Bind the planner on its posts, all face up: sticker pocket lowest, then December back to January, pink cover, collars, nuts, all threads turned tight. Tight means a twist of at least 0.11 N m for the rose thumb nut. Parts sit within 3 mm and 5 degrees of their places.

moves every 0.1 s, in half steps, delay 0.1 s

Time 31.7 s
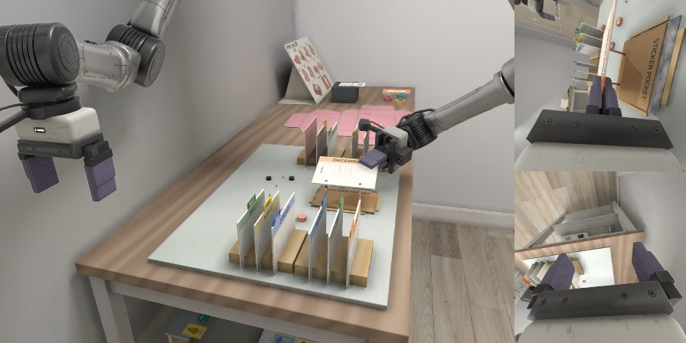C524 R433558373500600500407500536094e439523454 L558591454418523448510596526002e642526437

L500522500
L500530500
L500536500e475516503
L500532500
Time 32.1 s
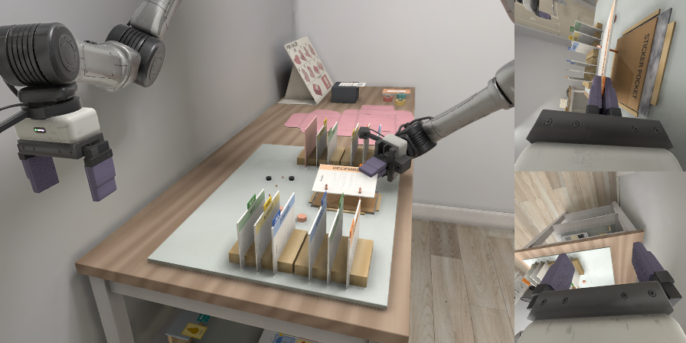C524 R433558373500600500407500536094e439523454 L558597454418523448510596526002e639528438

L499526498
hold
hold
L500500500
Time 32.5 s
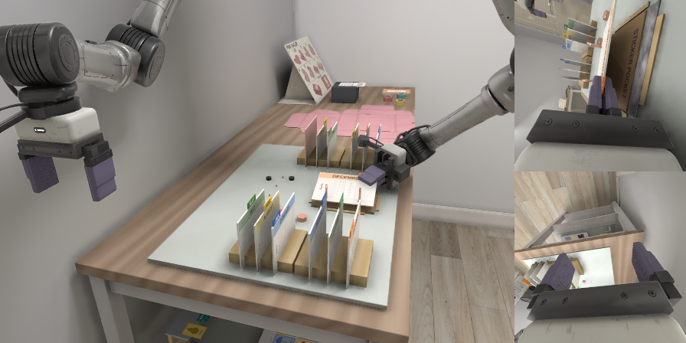C524 R433558374500600500407500536094e439522454 L558601454418523448510596526002e635530439

hold
L500500500500500500515
hold
hold
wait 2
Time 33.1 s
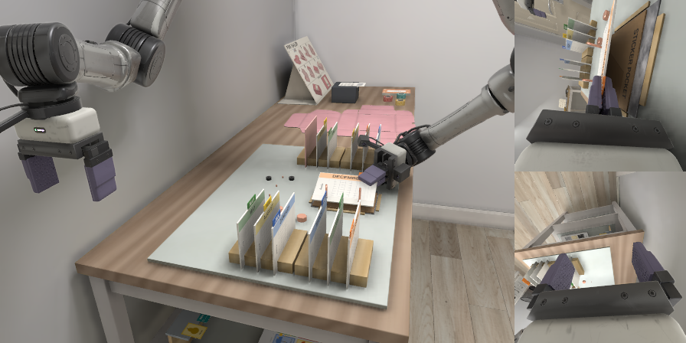C524 R433558373500600500407500536094e439522454 L558601454418523448510596526007e635530439

hold
L504500503
L518500514
L536500524
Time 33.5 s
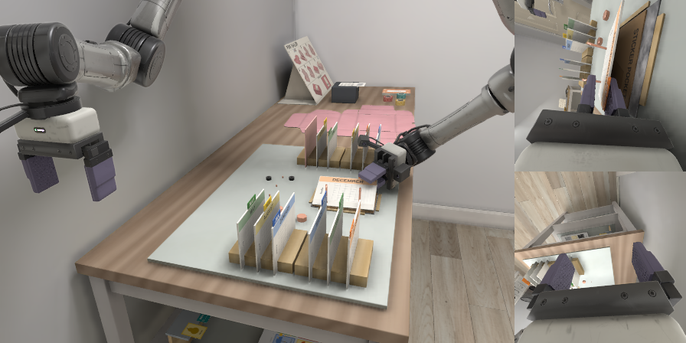C524 R433558373500600500407500536094e439522454 L558601454418523448510596526017e636530439

L551496531500498500500
L554490529504494503500
L545470514512486507500
L532452498520478510500
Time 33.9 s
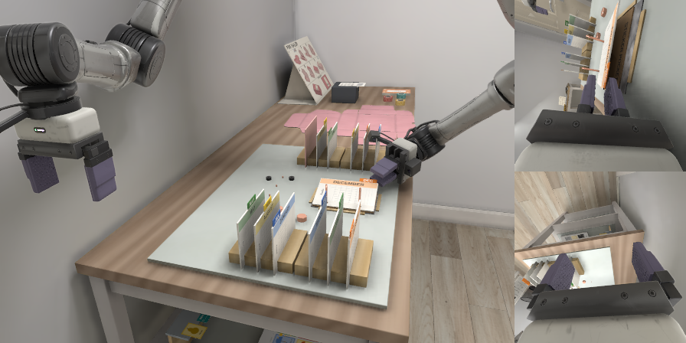C524 R433558373500600500407500536094e439522454 L568600460419523446509596528017e640528443

L523446493525474510500
L519450502526474512500
L516454510526474512500
L512458516524474513500
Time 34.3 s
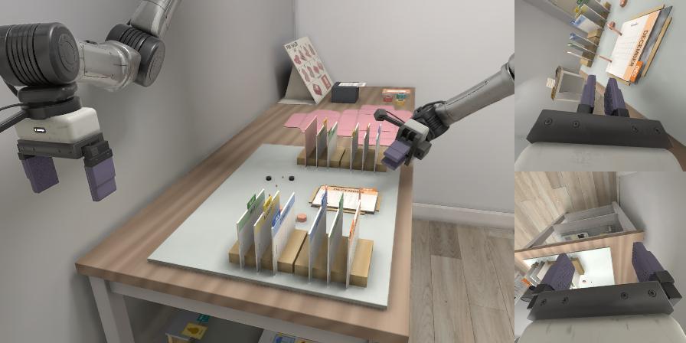C524 R433558373500600500407500536094e439522454 L574589460427528437496589545017e648522443

L510464524524474513500e511494517
L506468530526472512500e506500522
L504472536526472512500
L502476541523474511500
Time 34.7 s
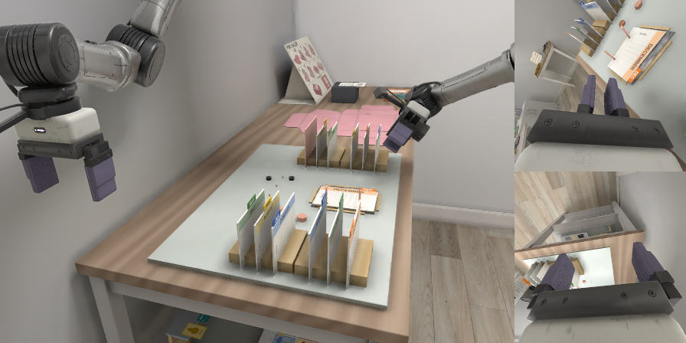C524 R433558373500600500407500536094e439523454 L576581465438535430477578559017e651520447

L501480547523474511500
L500482549526474512500
L497484553526474512500
L498488555526474512500
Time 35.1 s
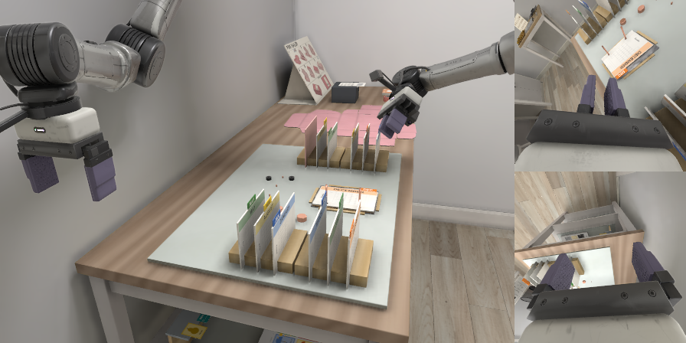C524 R433558373500600500407500536094e439523454 L577576475450545426458563566017e652521456

L495492558526474512500
L495494558525474510500e483510546
L496496560525474510500e482510545
L496498560524474513500
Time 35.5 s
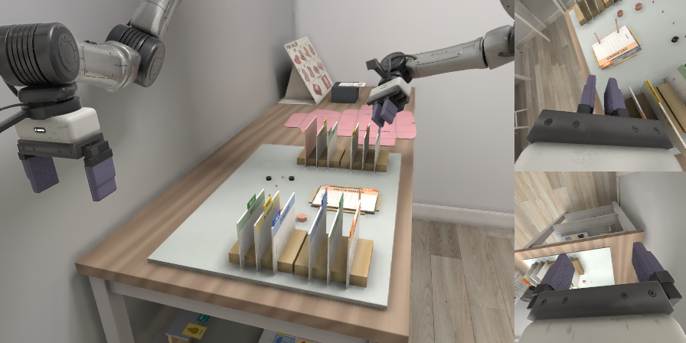C524 R433558374500600500407500536094e439523454 L576574487461555427440545566017e649523466

L498500559524474513500
L497502557526474512500
L498504555526472512500
L501506553525472510500
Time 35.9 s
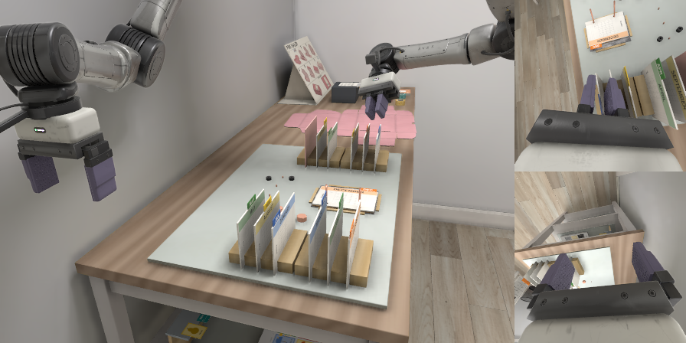C524 R433558374500600500407500536094e439523454 L575574500469566431424527560017e646523477

L502506550525474510500
L503504547526476512500
L506504539523478511500
L506506530520480508500e498496510
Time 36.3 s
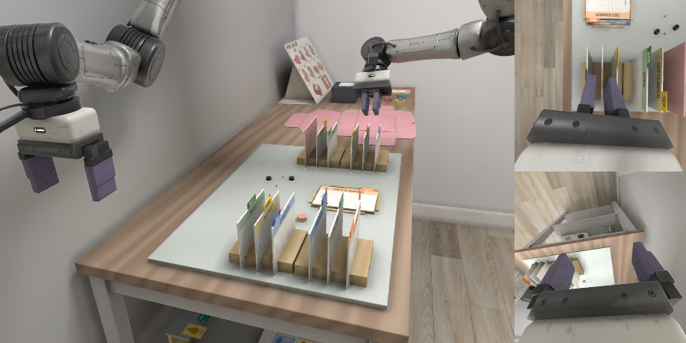C524 R433558373500600500407500536094e439523454 L576575511477576440412510546017e645522485

L505504520514486506500
L502504513509492505500
L503502505505496502500
hold
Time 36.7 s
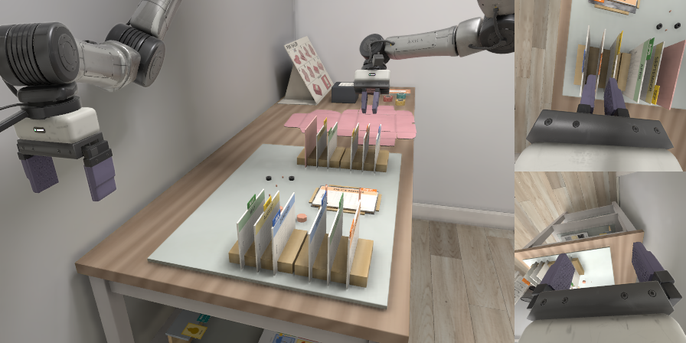C524 R433558373500600500407500536094e439522454 L577576516479581446407500537017e645521486

hold
hold
L500520500
L500542500
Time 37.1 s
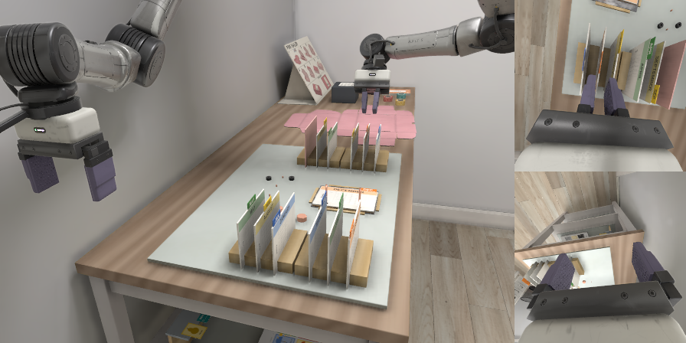C524 R433558373500600500407500536094e439522454 L577577517479582447407500536017e645521486

L499558498
L498566501
L500556500
L500536500e485514496
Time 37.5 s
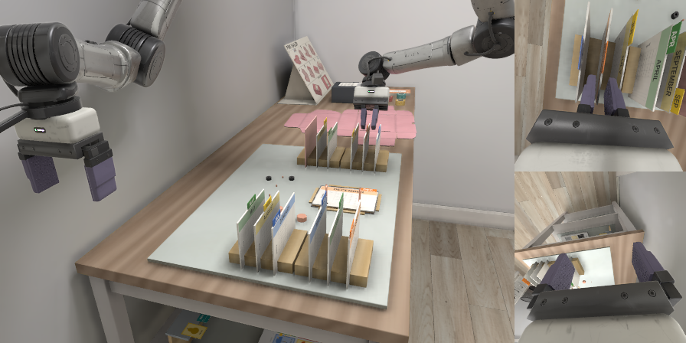C524 R433558373500600500407500536094e439522454 L577590517479582446407500536017e641524486

L500516500
hold
hold
L501500502500500500482
hold
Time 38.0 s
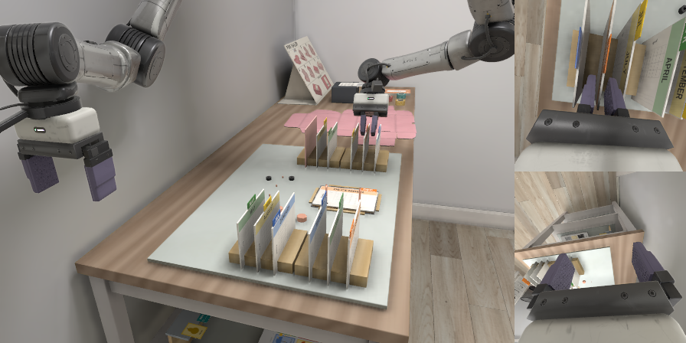C524 R433558373500600500407500536094e439523454 L577593517479582447407500536017e639525486

L500502500
hold
hold
hold
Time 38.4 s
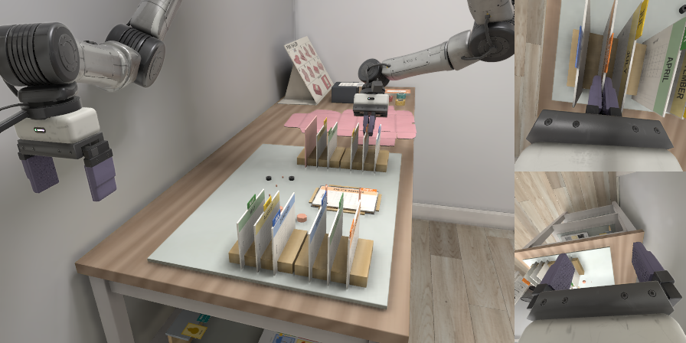C524 R433558373500600500407500536094e439523454 L577593517479582447407500536003e639525486

hold
hold
L500478500
L500452500
L501424502
